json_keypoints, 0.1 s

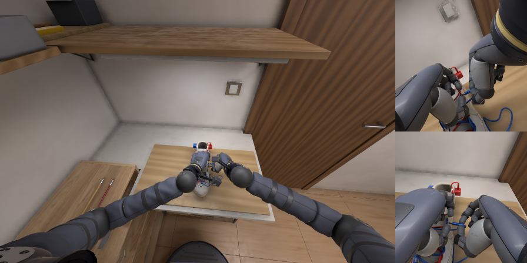R 487 -41 981, 14 51 -85, 97 -26 1, 0, tips 18 36 106, 19 54 108, 6 44 66, -10 41 60, -21 40 54. L 494 -17 986, 36 -28 -89, -91 10 -40, 5, tips 17 -33 106, 18 -61 108, 6 -44 74, -10 -40 65, -21 -39 59. Base. Camera 132 7 1560, 71 6 -70, 8 -100 0
{"right": {"points": [469.3, -101.7, 1082.7, 477.0, -38.2, 980.6, 496.3, -43.4, 980.8], "thumb": [17.8, 36.3, 105.8], "index": [18.9, 53.5, 107.9], "middle": [6.4, 43.6, 66.3], "ring": [-9.8, 40.8, 59.7], "little": [-21.2, 40.2, 54.1]}, "left": {"points": [451.0, 16.1, 1093.1, 482.4, -16.1, 981.1, 505.1, -18.7, 991.0], "thumb": [17.4, -32.7, 106.1], "index": [18.1, -61.5, 108.1], "middle": [6.2, -43.6, 73.7], "ring": [-9.8, -39.8, 65.4], "little": [-21.3, -38.7, 59.2]}, "base": [0.0, 0.0, 0.000]}

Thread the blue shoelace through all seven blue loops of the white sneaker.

{"right": {"points": [471.0, -106.4, 1074.6, 478.0, -37.6, 976.0, 497.4, -42.4, 976.1], "thumb": [17.8, 37.9, 105.0], "index": [19.2, 51.3, 106.5], "middle": [6.3, 43.6, 66.8], "ring": [-9.9, 40.5, 60.1], "little": [-20.7, 40.2, 54.1]}, "left": {"points": [453.3, 26.3, 1097.9, 484.5, -5.9, 985.9, 507.7, -8.5, 996.0], "thumb": [17.4, -32.6, 106.1], "index": [18.1, -61.3, 108.0], "middle": [6.1, -43.6, 74.2], "ring": [-9.8, -39.8, 65.6], "little": [-21.1, -39.0, 58.8]}}
